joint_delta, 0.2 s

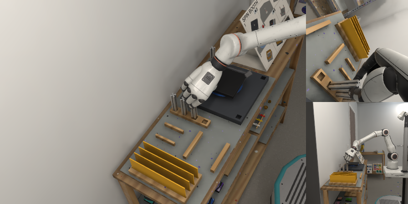R joints -17 15 101 40 43 -130, 662 286 137, 50 1 -87, 0 100 1, 3, tips 22 48 176, 23 84 178, 9 62 99, -14 57 88, -30 57 79. Torso joints 455. Base. Camera 158 1031 1159, 47 -48 -74, -81 -57 -15

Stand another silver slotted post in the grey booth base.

R500472473433535567497t502516495i503484495m500500496r500501496l500501497 B500500500
